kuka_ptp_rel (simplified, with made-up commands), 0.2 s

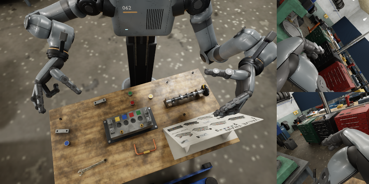R joints -5 67 29 139 -138 70 -68, 516 -276 1344, 76 45 -47, 55 -83 8, 96, tips 17 -13 122, 29 106 123, 6 107 125, -13 40 67. L joints 14 27 21 136 75 -70 79, 522 192 1411, 14 -99 -4, -99 -14 8, 96, tips 17 13 122, 29 -106 123, 6 -107 125, -18 -107 121. Torso joints 829. Base. Camera 720 -25 1819, -43 0 -90, 1 100 0

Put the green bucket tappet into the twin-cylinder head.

R: PTP_REL {A1 2.47, A2 2.21, A3 -10.51, A4 0.70, A5 1.08, A6 -4.74, A7 -13.35}
L: PTP_REL {A1 0.09, A2 0.05, A3 0.01, A4 0.03, A5 -0.01, A6 -0.04, A7 0.12}
